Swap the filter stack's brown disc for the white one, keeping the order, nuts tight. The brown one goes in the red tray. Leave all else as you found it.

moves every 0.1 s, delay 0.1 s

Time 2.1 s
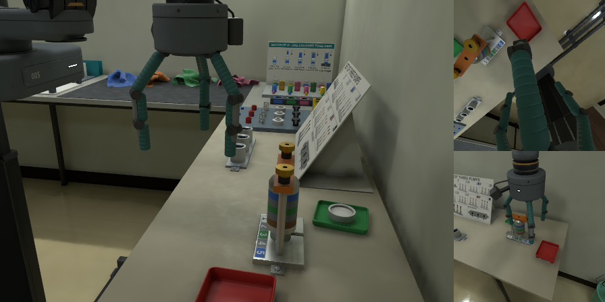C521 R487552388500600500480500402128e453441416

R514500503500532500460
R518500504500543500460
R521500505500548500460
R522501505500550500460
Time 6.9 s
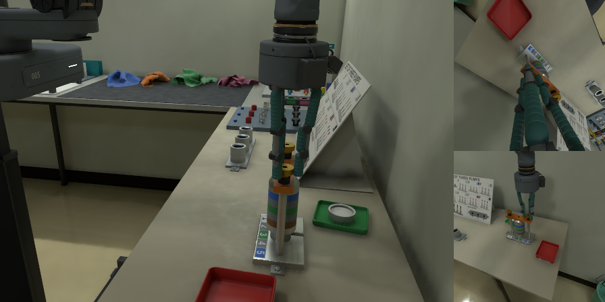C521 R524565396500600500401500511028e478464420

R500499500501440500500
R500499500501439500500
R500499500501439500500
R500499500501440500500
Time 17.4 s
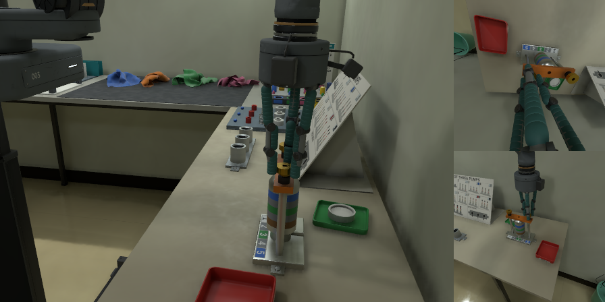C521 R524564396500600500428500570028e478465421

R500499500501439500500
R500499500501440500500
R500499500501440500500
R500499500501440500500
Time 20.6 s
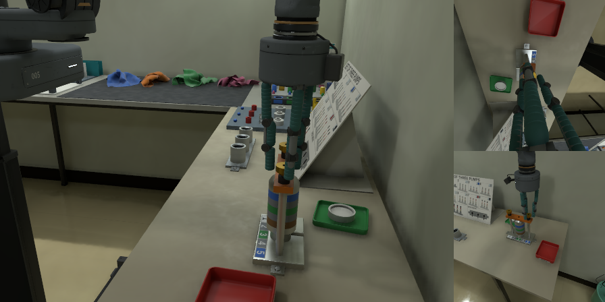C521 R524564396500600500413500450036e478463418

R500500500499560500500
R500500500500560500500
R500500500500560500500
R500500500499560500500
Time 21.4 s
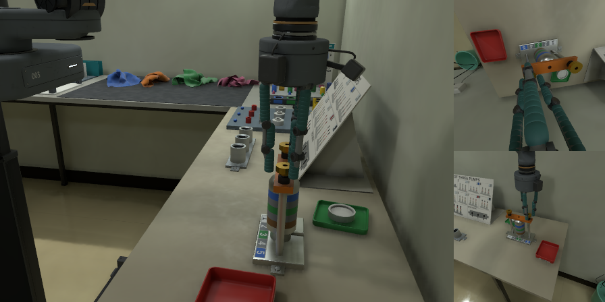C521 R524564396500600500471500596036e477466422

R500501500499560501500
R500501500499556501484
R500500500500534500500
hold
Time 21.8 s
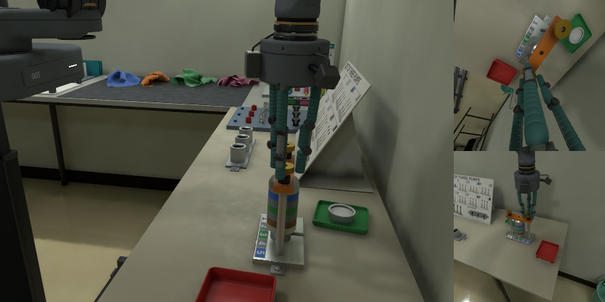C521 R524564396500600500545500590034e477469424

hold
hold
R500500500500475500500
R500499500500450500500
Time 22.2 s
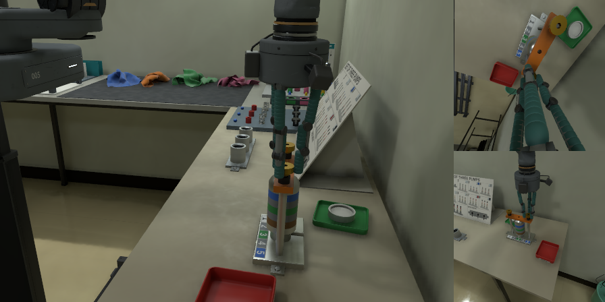C521 R524564396500600500550500587028e477469424

R500499500500440500500
R500499500500440499490
R500499500500440499500
R500499500500440500500
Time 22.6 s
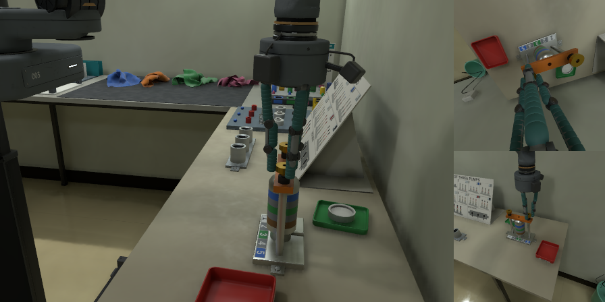C521 R524564396500600500466500594027e477466422

R500499500501439500500
R500499500501439500500
R500499500501440500500
R500499500501440500500
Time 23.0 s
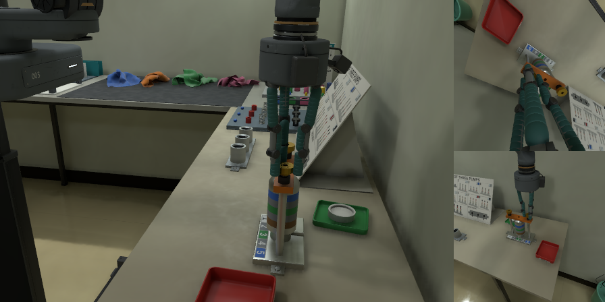C521 R524564396500600500405500532027e478464420

R500499500501440500500
R500499500501440500500
R500499500501439500500
R500499500501439500500
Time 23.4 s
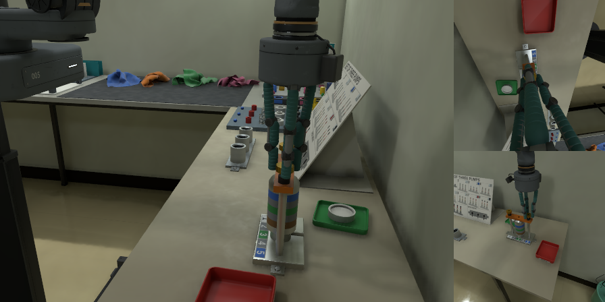C521 R524564396500600499416500446027e477462419

R500499500501440500500
R500499500501440500500
R500499500501440500500
R500499500501440501500
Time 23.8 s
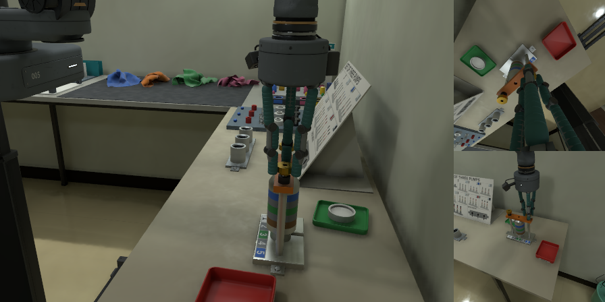C521 R524564396500600499490500401027e477461416

R500499500501440501500
R500499500500439500500
R500499500500439500500
R500499500500440500500
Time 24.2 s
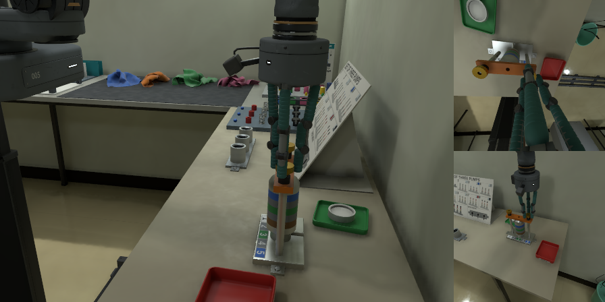C521 R524564396500600500571500430027e476461414

R500499500500440500500
R500499500501444500510
R500499500501465500508
R500499500500492500500
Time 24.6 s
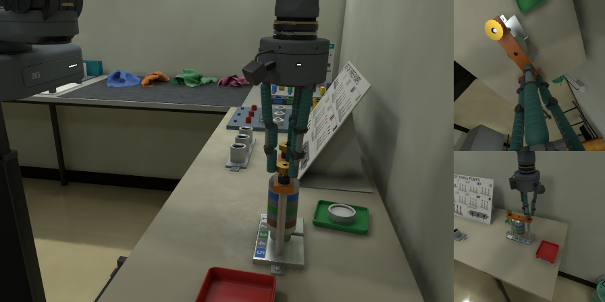C521 R524564396500600500600500498028e476461412

R500500501500524500500
R500500501500548500500
R500500500500559500500
R500501500500560501500
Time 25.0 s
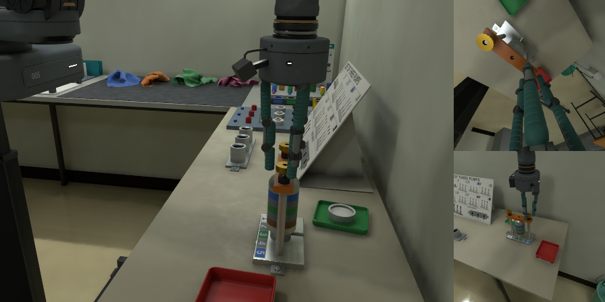C521 R524563396500600500593500463036e476461413

R500501500500560501500
R500500500499561500500e503500509
R500499500499561500500
R500500501499560500500
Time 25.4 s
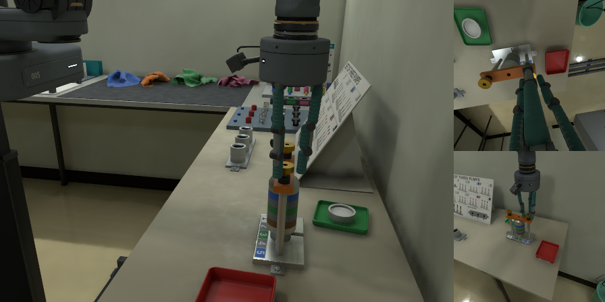C521 R524563396500600500539500408036e477461415

R500500500500560500500
R500500499500560500500
R500500499500560500500
R500500501500560501500
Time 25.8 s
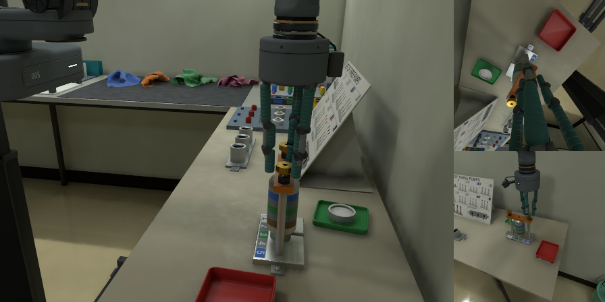C521 R524563396500600500443500418036e477462417

R500500501499561501500
R500500500499561500500
R500500499499560500500
R500500499500560500500
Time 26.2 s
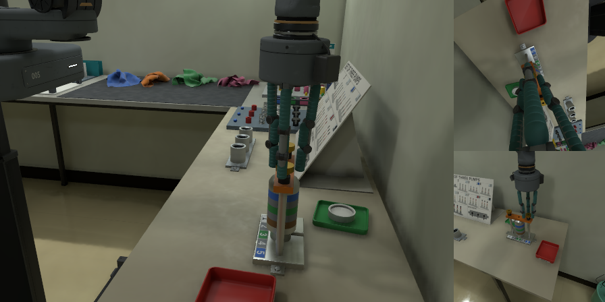C521 R524563396500600500400500493036e478463419

R500500500500560500500
R500500500499560500500
R500500501499560501500
R500501501500560501500
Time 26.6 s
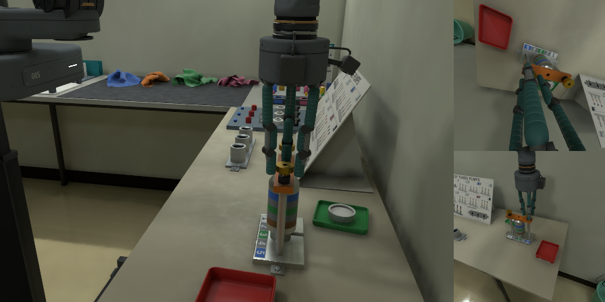C521 R524563396500600500424500565036e477465421

R500500500500560500500
R500500499499561500500
R500500500499560500500
R500500501500556500484
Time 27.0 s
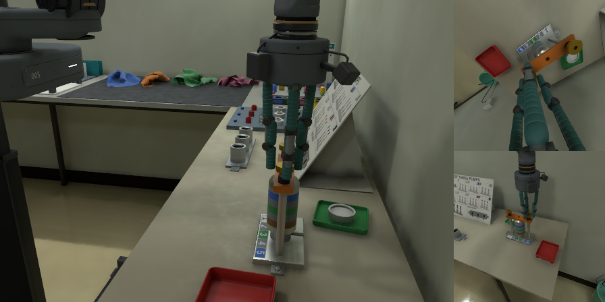C521 R524563396500600500515500599036e477467423

R500500500500535500500
R500500499500507501500
R500500500500476501500
R500500500500453500500
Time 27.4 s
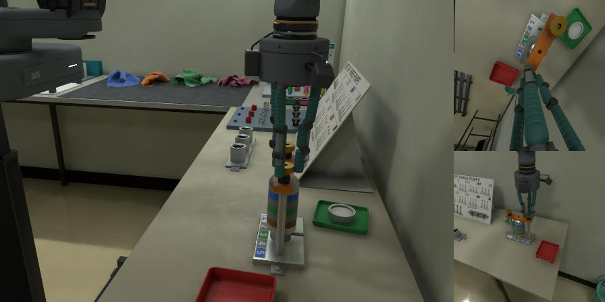C521 R524563396500600500548500588029e477468424

R500500500500443499500
R500500500500441500500
R500500500500441500500
R500500500501441499500
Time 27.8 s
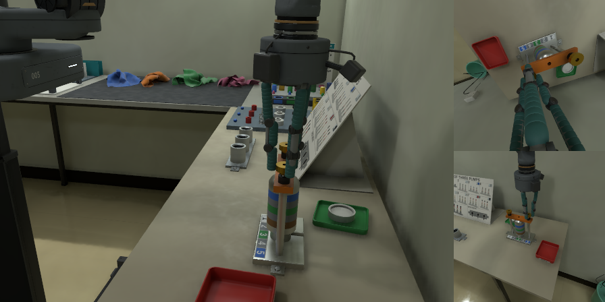C521 R524563396499600500478500598028e478466422

R500500500501441500500
R500500500501441500500
R500500500501441500500
R500500500501441500500
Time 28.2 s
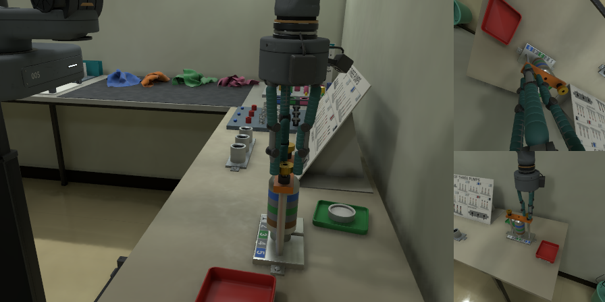C521 R524563396500600500407500536028e478464420

R500500500501441500500
R500500500501442500500
R500500500501442500500
R500500500501441500500
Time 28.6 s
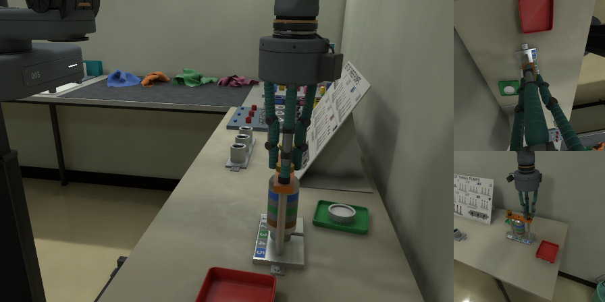C521 R524563396500600499412500452028e477462419

R500500500501441500500
R500500500501441500500
R500500500501441500500
R500500500501441501500
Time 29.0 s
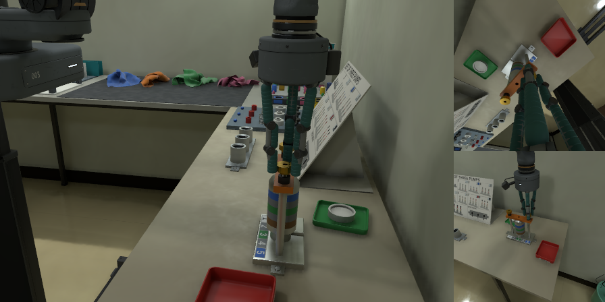C521 R524563396500600499470500405028e477461416

R500500500501441501500
R500500500500441500500
R500500500500441500500
R500500500500441500500
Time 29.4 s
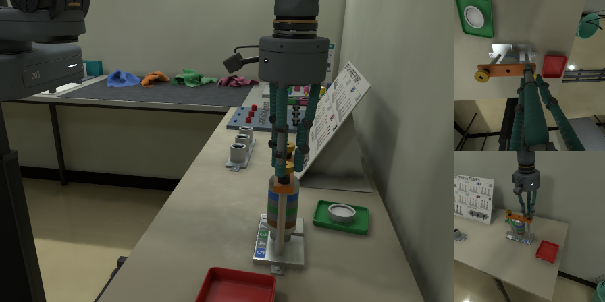C521 R524563396500600500563500422028e476461414

R500499500501441500500
R500499500501441500500
R500498500500441500500
R500498500500445500500
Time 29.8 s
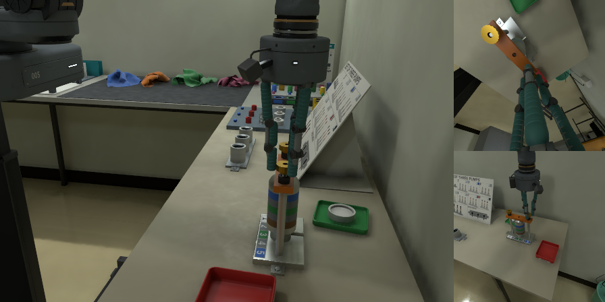C521 R524563396500600500600500499028e476461412

R500499500500466500500
R500500500500488500500
hold
hold
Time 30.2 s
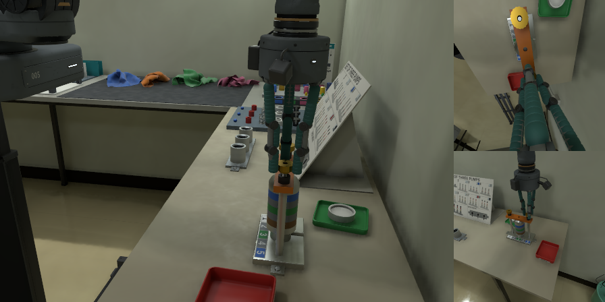C521 R524563396500600500592500539028e475461412

R500496500
R499493500
R496493500500504500500
R490497500500510500500
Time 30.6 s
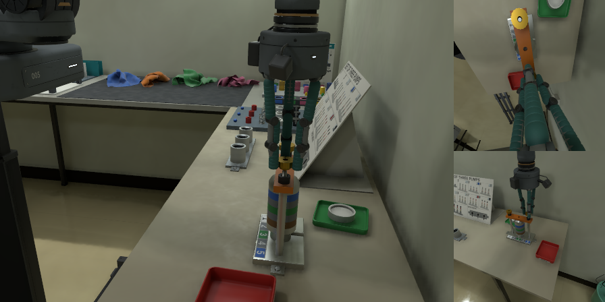C521 R523561396500600500592500538028e475460412

R482502499500520500500
R473508499500529500500e490486502
R464517499500538500500
R459525501500543501500
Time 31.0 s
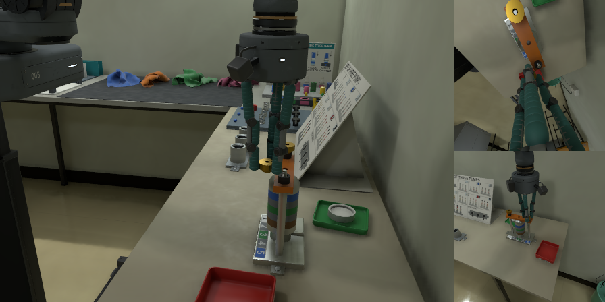C521 R515563396501600500600499505028e471455412

R461531500500542501500
R466535499500536501500
R474536500500527501500
R483535500500518500500
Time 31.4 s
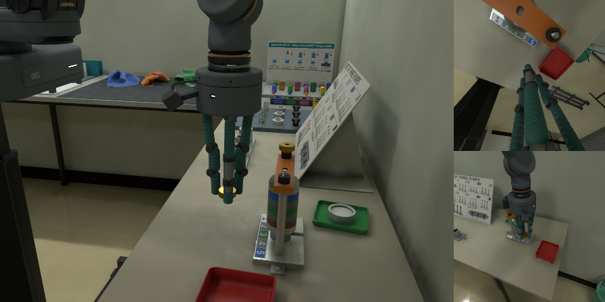C521 R499577396500600500587500450028e469454410

R491534501500509500500
R497532500
R500528500
R500525500500500500500
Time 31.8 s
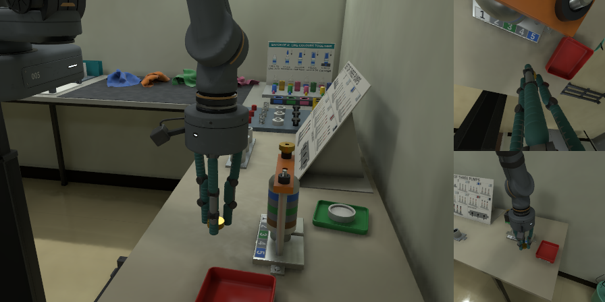C521 R496592396499600500580501440028e474463406

R500522500
R499520500
R500517500
R500514500
